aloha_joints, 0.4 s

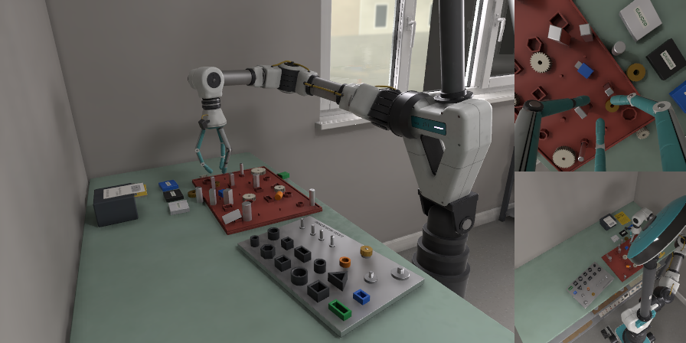R joints 130 59 -115 79 -75 93 -100, 608 -380 919, -1 2 -100, 45 -89 -2, 39, tips 0 -26 199, 22 13 199, -22 13 200. Torso joints 204. Base. Camera 806 703 1301, -28 -90 -34, -95 31 -5
[2.268, 1.031, -2.004, 1.380, -1.313, 1.631, -1.739, 0.22, 0.000, -0.026, 0.199, 0.022, 0.013, 0.199, -0.022, 0.013, 0.200, 0.204, 0.000, 0.000, 0.000]

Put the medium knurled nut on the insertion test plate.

[2.243, 1.037, -1.999, 1.306, -1.346, 1.630, -2.008, 0.22, 0.000, -0.026, 0.199, 0.022, 0.014, 0.199, -0.022, 0.013, 0.200, 0.205, 0.000, 0.000, 0.000]
